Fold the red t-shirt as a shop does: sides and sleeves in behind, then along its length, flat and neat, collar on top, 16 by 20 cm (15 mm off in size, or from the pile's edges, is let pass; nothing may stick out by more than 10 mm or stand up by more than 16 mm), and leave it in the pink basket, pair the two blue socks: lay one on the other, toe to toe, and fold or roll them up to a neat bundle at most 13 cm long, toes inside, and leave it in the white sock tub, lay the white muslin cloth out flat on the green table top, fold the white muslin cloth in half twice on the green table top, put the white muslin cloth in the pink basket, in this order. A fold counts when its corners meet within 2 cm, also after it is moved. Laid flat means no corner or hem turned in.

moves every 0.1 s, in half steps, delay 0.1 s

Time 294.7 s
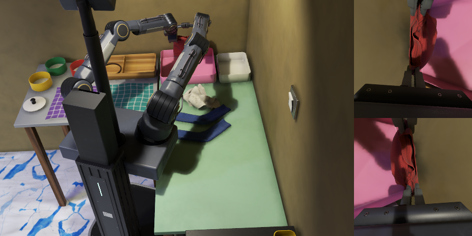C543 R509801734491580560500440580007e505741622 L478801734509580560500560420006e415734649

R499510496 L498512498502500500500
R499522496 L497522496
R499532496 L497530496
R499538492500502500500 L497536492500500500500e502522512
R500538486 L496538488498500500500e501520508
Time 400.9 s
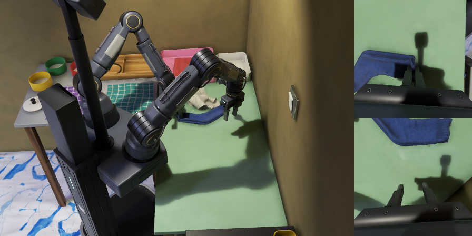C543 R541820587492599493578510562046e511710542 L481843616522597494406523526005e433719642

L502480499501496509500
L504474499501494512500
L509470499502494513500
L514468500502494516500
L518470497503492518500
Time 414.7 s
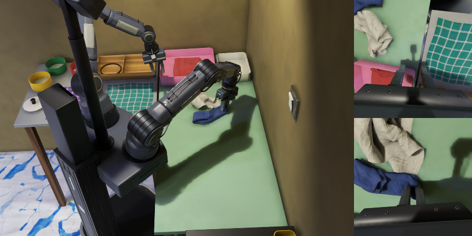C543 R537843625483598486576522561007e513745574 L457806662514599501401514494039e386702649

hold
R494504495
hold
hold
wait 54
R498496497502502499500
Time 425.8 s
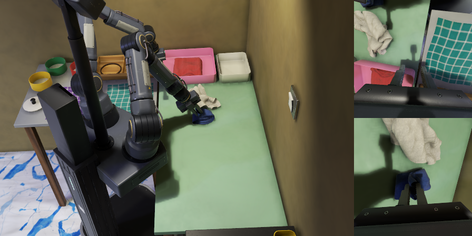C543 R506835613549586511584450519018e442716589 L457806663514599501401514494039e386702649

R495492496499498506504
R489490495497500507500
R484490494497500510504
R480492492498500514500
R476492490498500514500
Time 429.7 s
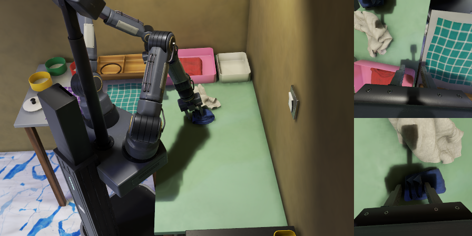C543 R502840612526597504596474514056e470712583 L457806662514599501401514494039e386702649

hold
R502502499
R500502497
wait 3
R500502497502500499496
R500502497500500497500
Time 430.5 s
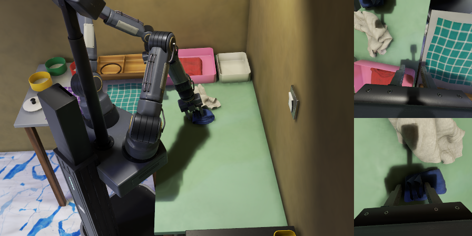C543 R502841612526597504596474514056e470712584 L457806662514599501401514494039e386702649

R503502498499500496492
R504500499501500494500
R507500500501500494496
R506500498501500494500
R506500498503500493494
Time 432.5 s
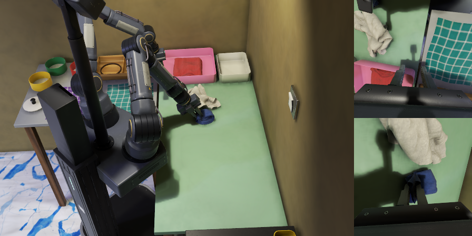C543 R507841613550586507585449513012e442722593 L456806663514599501401514494039e386702649

R504498499500500500494
R503498498500500500494
R502500499500500500495
R500500497500500500495
R500500497500500500495
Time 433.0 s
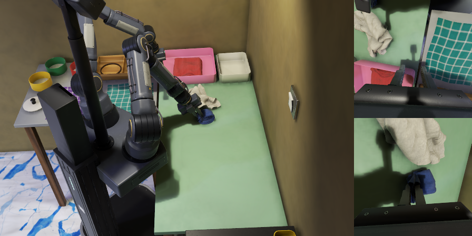C543 R508841613550586507585449513009e442722593 L457806663514599501401514494039e386702649

R500500497
hold
R502502499
hold
R500500497
hold
R500500497
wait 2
R502500499
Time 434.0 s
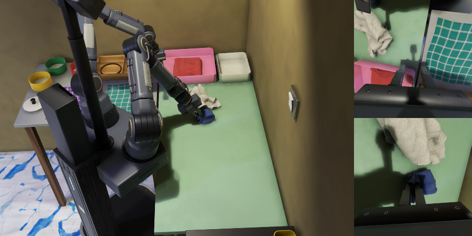C543 R508841613550586507585449513009e442722593 L457806663514599501401514494039e386702649

hold
hold
R500502497
hold
R500500497
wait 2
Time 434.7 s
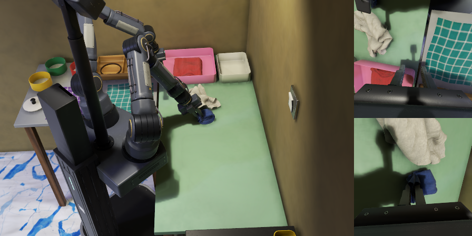C543 R508841613550586507585449513009e442723593 L457806663514599501401514494039e386702649

R500488497
R503474498501498502500
R505456497
R507446493500496500500
R510436493500492500500
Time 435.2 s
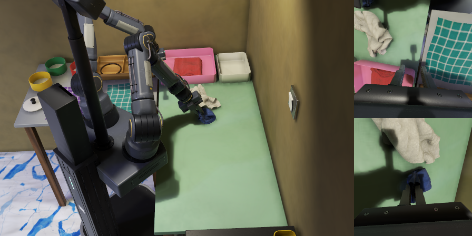C543 R509833613549587508586450514009e445715588 L457806663514599501401514494039e386702649

R516432491500488503500
R522430486500486503500
R526432484500484503500
R529438482500482503500
R533444481498478504500
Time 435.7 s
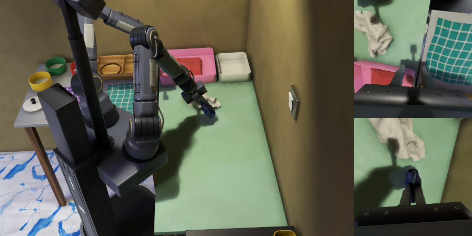C543 R514816610545588514584453525009e457699571 L457806662514599501401514494039e386702649

R539456479498476504500
R542464480498476504500
R539474482500480503500
R530480486500484503500
R517488493
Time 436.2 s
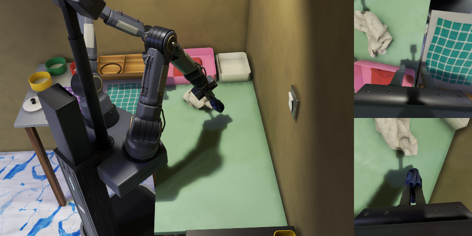C543 R524808605539590521580456541009e474692555 L457806662514599501401514494039e386702649

R505494497500496500500
R499500498
hold
hold
hold
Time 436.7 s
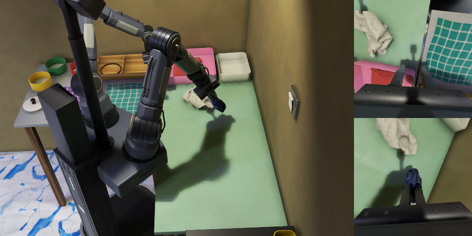C543 R525808605538590521579456543009e475692553 L457806662514599501401514494039e386702649

hold
hold
hold
hold
hold
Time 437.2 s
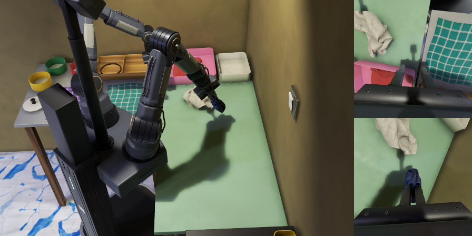C543 R525808605538590521579456543009e475692553 L457806662514599501401514494039e386702649

hold
hold
hold
hold
hold
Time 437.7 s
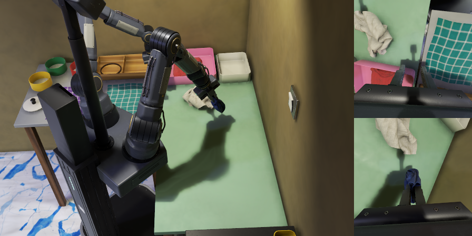C543 R525808605538590521579456543009e475692553 L457806662514599501401514494039e386702649

B501499508
B504498524
B507498543
B509497555
B509497556
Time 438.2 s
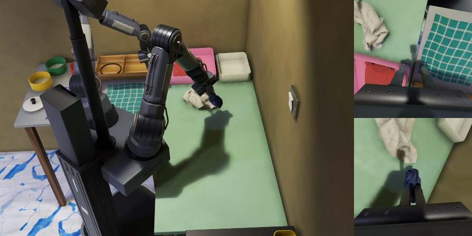C543 R521808618536590525574456550009e477692562 L447806668514599502402514484039e378702648

B508497549
B505498533
hold
B501500503
B501500501
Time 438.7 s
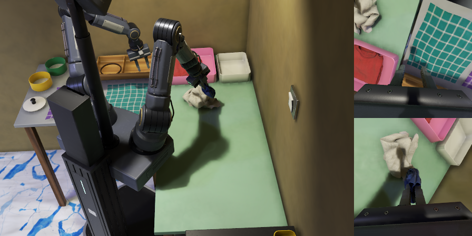C543 R515807631533590529569456558009e477692570 L437806673513599504404514474039e370702645

B501500504
B501500505
B501500507
B501499508
B501499510
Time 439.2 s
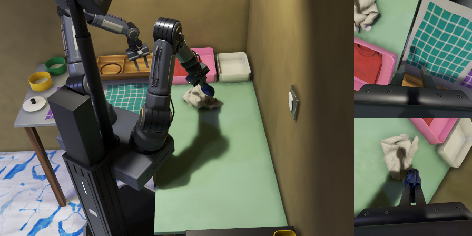C543 R514808633533590529568456559009e477692572 L435806674513599504405514472039e368702645

B502499512
B502499513
B502499514
B502499515
B503499516
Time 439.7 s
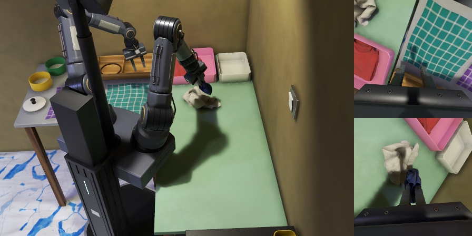C543 R511808639531590531565456562009e477692575 L430806675513599505406514468039e365702643

B503499516
B503499517
B503499518
B503499518
B503499519
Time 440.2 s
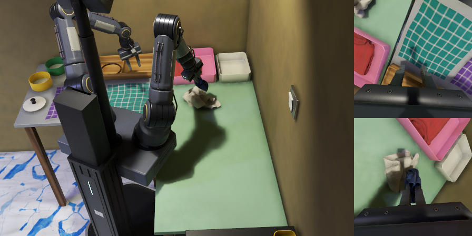C543 R506808646529590533561456566009e477692581 L423806677513599506408514462039e361702641

B503499519
B503499519
B503499518
B503499518
B503499518
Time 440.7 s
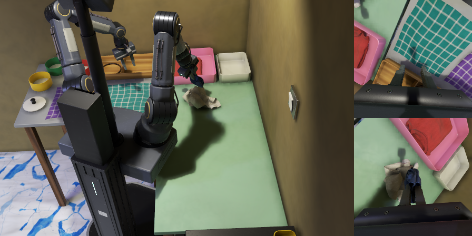C543 R501808653527590535556456570009e476692586 L416806679512599506411514456039e356702639

B502499517
B502499516
B502499515
B503499514
B502499513
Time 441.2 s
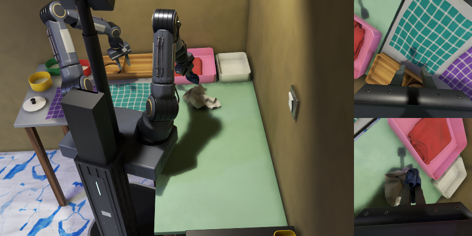C543 R496808659525590536552456573009e475692590 L410806680512599507414514451039e352702636

B502499512
B502499511
B502499510
B501500508
B501500507
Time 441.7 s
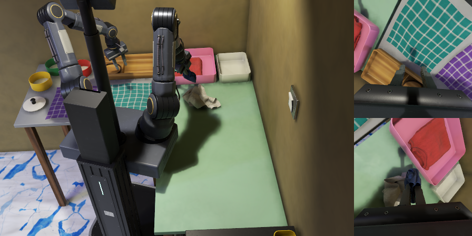C543 R493808663523590537549456575009e474692593 L406806680512599507416514448039e350702635

B501500505
B501499504
hold
hold
hold
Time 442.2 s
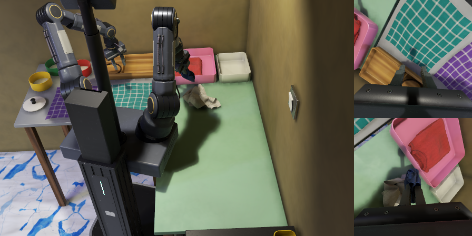C543 R492808664523590537548456576009e474692594 L404806680512599508416514447039e349702634

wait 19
R513496505
R526494513
R541494522500498500500
R553492526
R562492533500496500500
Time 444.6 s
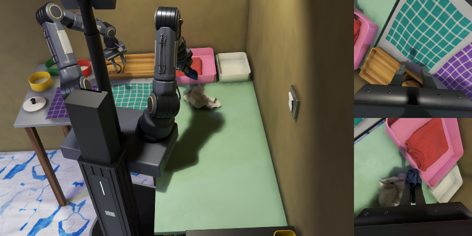C543 R498807667523590537548456576009e481694595 L404806680512599508416514447039e349702634

R562490535
R565492539
R565492539502496498500
R565496539
R565496539
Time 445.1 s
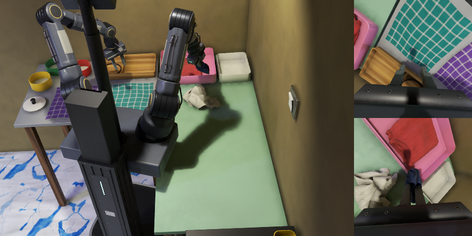C543 R514805677522590538546456577009e494699599 L404806680512599508416514447039e349702634

R563496541500498500500
R563496541500496500500
R563500541502494500500
R561500541502494498500
R561500543502494498500
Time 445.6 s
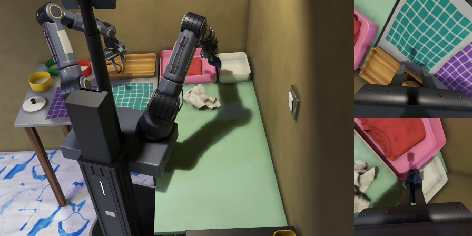C543 R531805688521590539544456578009e505708603 L405806680512599508416514447039e349702634

R559502546502494498500
R559504546502494500500
R557504544502494500500
R555504542
R549504541502496498500
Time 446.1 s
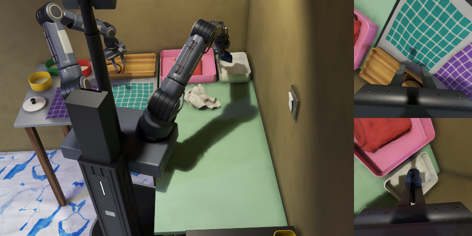C543 R547806700520590540540455580009e514722609 L405806680512599508416514447039e349702634

R538504534502496498500
R529502525502496498500
R515500510
R504498504
hold
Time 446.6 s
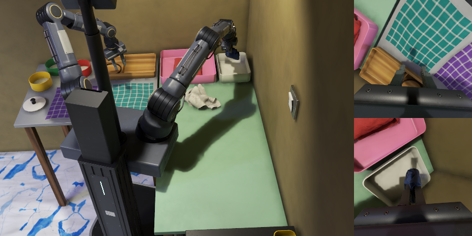C543 R554807707519589541538454580009e517730613 L405806680512599508416514447039e349702634

hold
hold
hold
hold
R498496498
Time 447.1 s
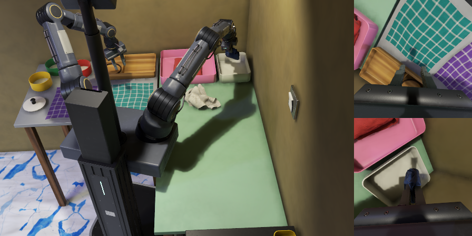C543 R554807707520589541538454580009e516730613 L405806680512599508416514447039e349702634

hold
hold
R498498498
hold
hold
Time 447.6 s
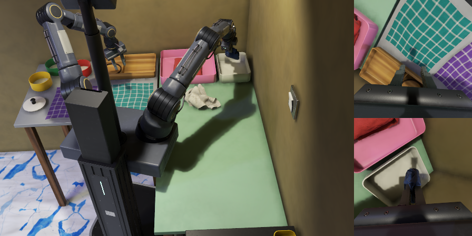C543 R554807707520589541538454580009e516730613 L405806680512599508416514447039e349702634

hold
hold
hold
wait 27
R502506500
R504514504
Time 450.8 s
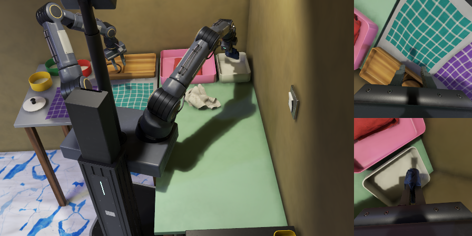C543 R554807707520589541538454580009e516730613 L405806680512599508416514447039e349702634

R505524508
R507530509
R509534509502498500500
R509538509
R507540507
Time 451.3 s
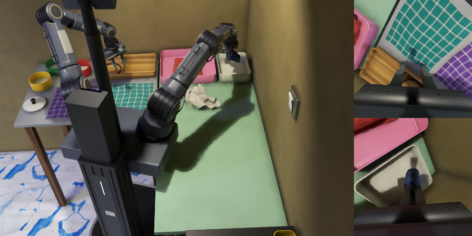C543 R556816710519589542538454580009e518738616 L405806680512599508416514447039e349702634

R505540508502500498500
R505538506500500498500
R505540506
R502542502498498500500
R500540496496498502500
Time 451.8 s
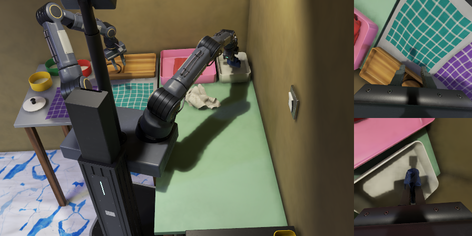C543 R558827712519589541537454581009e518747620 L405806680512599508416514447039e349702634

R495540489494500503500
R490538483494500503500
R490534479492500503500
R492528479492500503500
R492524481492498503500
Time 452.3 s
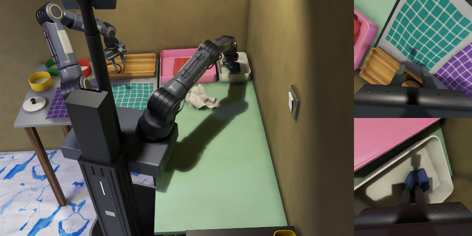C543 R556837709517592536539460583009e518751621 L405806680512599508416514447039e349702634

R492516485494498503500
R495508491
hold
R500498498500500500500
hold
hold
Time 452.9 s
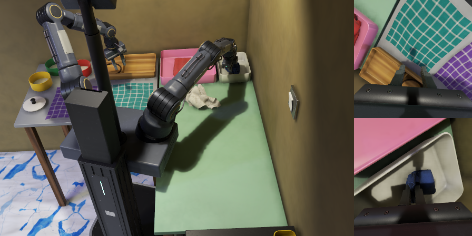C543 R555839707515593534539463584009e519752621 L405806680512599508416514447039e349702634

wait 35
R498500496
R495500492
R494500487500502500511
R494498487498502500500
R495498491496500500519
R495496492494498503500
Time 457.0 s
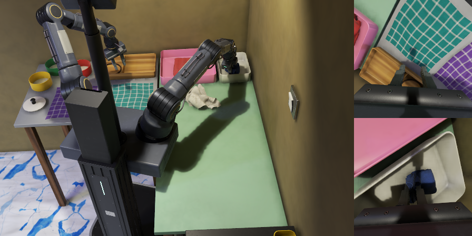C543 R555839705516593533540463584026e519750620 L405806680512599508416514447039e349702634

R495496489494498503512
R492492485491500505500
R490490481487500506506
R490486481485500508500
R490486479487500506496
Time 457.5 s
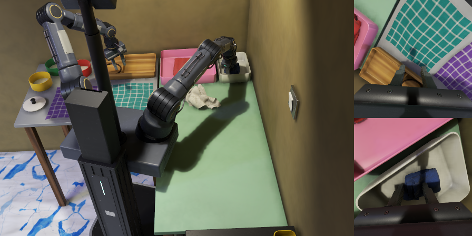C543 R553838702512596525541472587046e518750620 L405806680512599508416514447039e349702634

R490488483491500505500
R492492483492500503490
R494494485
R492496483496500502494
R490496481496500502500
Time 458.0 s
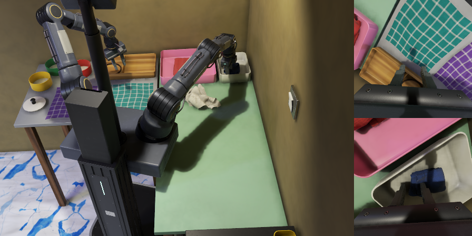C543 R551836698509598518542480589030e518748620 L405806680512599508416514447039e349702634

R490494479496500502500
R492484483498500500500
R494470487498500500504
R497452492500500500500
R500434498504500498510
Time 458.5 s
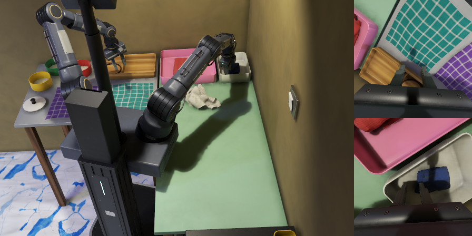C543 R549832694508598516542483589030e518741617 L405806680512599508416514447039e349702634

R500426502508500497500
R500430504508500497500
R500454504
hold
R500498498
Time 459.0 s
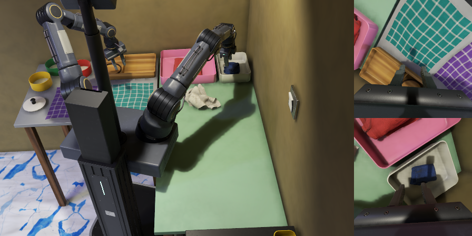C543 R550817695509597520542478588040e517733614 L404806680512599508416514447039e349702634

hold
hold
hold
R497496494500498500500 L508498495500494500500
R497492490500496500500 L517498492498486500500
R496488486498492500500 L527496487496478498500
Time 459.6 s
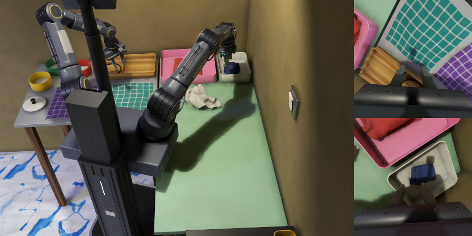C543 R549817694509598520541478589040e518732613 L406806680511599508418514445039e350702634

R496486482498490500500 L532496484496472498500
R494484479498490500500 L538496482494466499500
R493484475498488500497 L544496477494464499500
R493486473498488500500 L544496477494462499500
R491488473496488500500 L544496477494464499497
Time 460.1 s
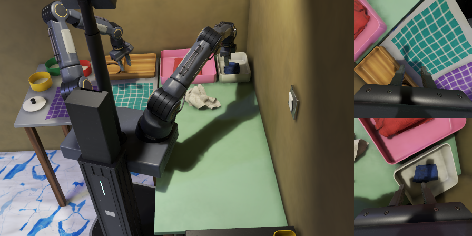C543 R548814690507598519532480592040e519727609 L415805676511599506437511424039e357701636

R491486473496488500500 L544498479494464499500
R491488471496488500500 L544498479494464499500
R492490469498488500500 L544498477494462499500
R492490469498488500500 L543498475494464499500
R492490469498488502500 L545498475496464498500
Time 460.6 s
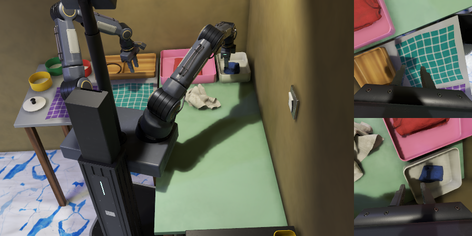C543 R546811683505598517522482596037e520722604 L427805670510599504465507407036e367700637

R492492469496488502497 L545498475496462498500
R490496467496488500500 L543498475494462499500
R490494467496488500500 L543498475494464499500
R490496465498488500500 L543498475494464499500
R490498465498490500500 L543500473494464499500
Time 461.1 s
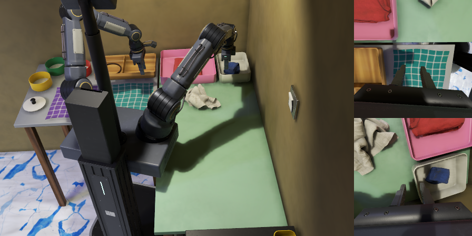C543 R545810675502599515512485598034e521717598 L439805664510600502497502400036e376700636

R490500463498488500500 L545500471494462499500
R490498465498488500500 L543502473496464498500
R490500461498486500500 L545502473496464498500
R488500461498488500500 L545504471494464499500
R489502459498488500500 L543506471494462499500
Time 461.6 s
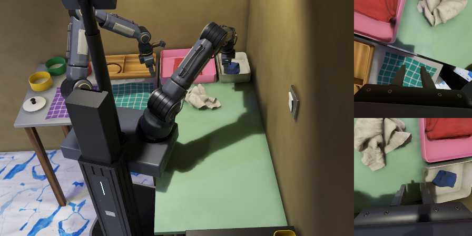C543 R542810665500599513501487599034e522713591 L451805657510599500530497405036e387700634

R489502459498488500500 L543506471496464498500
R489504455498488498500 L545508469496464498500
R487506455498488498500 L547510469494462499500
R487506455498486500500 L545512469494462499500
R487508455498486500500 L543512469496464498500
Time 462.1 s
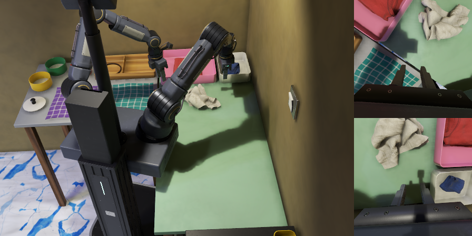C543 R540812655500599512490488599034e522709585 L463808650511599499560492420036e399701631

R487508453498488500500 L545512469496464498500
R486508451498488500500 L545514467494464499500
R488510451498488500500 L545514467494464499500
R488512451498488500500 L543514467496464498500
R486512451498488498500 L543514467496464498500
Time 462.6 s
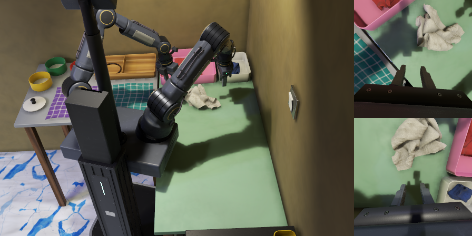C543 R537815643498599510479490597034e522706578 L475812642512599498582489444036e410704626

R487510455498490498500 L539514471496468498500
R490508463498492500500 L532510476496474498500
R493506473498494500500 L520506482498482498500
R494504483 L511502489
R495500492500498500500
